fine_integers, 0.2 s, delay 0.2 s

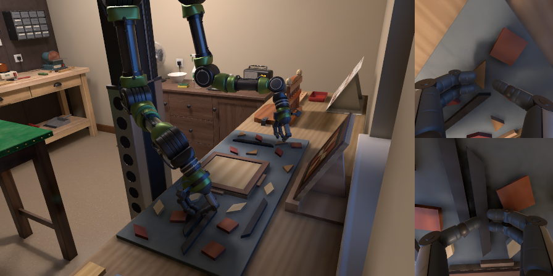R 445 -412 21, 0 0 -100, -100 -2 0, 10, tips 0 -14 129, 12 13 131, -12 13 131. L 526 185 37, 0 0 -100, 64 -77 0, 25, tips 0 22 130, 12 -20 131, -12 -20 131. Base. Camera 841 -1023 581, -46 80 -39, 87 48 -5
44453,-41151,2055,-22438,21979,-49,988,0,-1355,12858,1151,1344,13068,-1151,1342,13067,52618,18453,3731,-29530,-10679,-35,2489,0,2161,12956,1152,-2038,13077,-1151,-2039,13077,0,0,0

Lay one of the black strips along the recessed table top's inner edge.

44376,-40394,4780,-22821,21593,-38,0,0,-1108,12745,1151,1116,12952,-1152,1114,12951,52571,18422,5426,-29531,-10680,-35,2469,0,2127,12946,1152,-2050,13069,-1152,-2050,13069,-8,2,3
